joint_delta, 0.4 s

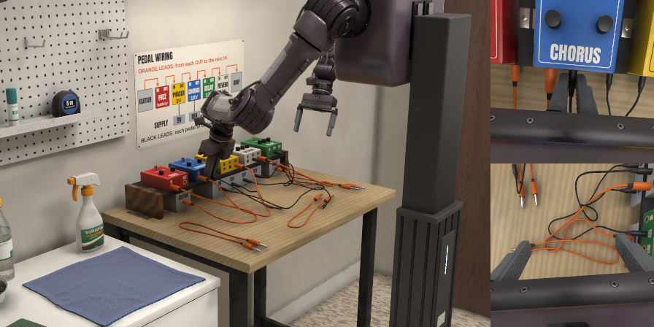R joints 36 57 -46 84 -80 2 5, 444 -270 183, -8 46 -88, 99 15 -1, 110. L joints 30 22 -45 75 -46 -57 86, 560 118 98, 34 0 -94, 0 -100 0, 10. Torso joints 914. Base. Camera -833 1639 741, 61 -74 -28, -77 -64 1

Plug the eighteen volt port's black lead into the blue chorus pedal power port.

R441546480608682412829445 L485542535571415518486549 B500500500
